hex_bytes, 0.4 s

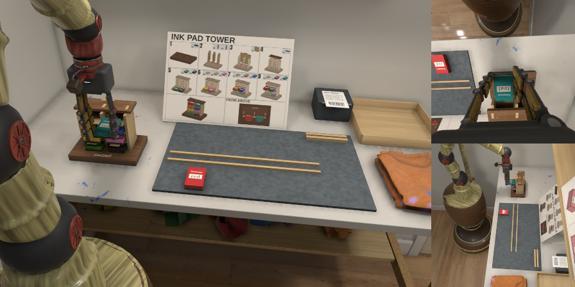R -281 521 779, 0 100 0, -99 1 11, 48. Base. Camera 662, 1 58 82, 100 -3 0

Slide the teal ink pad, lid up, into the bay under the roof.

6C37F6816800800800B4A800800800
